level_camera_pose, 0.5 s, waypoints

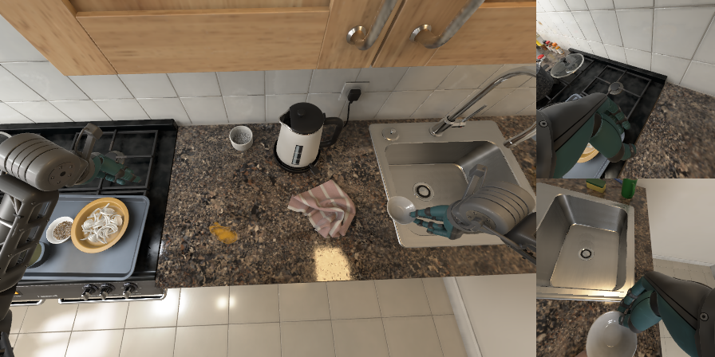R 409 588 139, -41 86 31, 80 50 -34, 0, tips 14 39 124, 23 51 125, 4 51 125, -10 43 55. L -358 519 229, 41 91 2, 79 -35 -51, 28, tips 15 -25 125, 21 -68 125, 4 -68 125, -12 -69 121. Base. Head 5 67. Camera 1657, 0 92 39, 100 0 0
R602647285459586531580550466000t500500500i500500500m500500500r500500500 L410630307541591502579465449028t500500500i500500500m500500500r500500500 B500500500 E500500

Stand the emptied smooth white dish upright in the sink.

Rt500522490i497489495m501490494 Lt500501500 B515382515 E501500
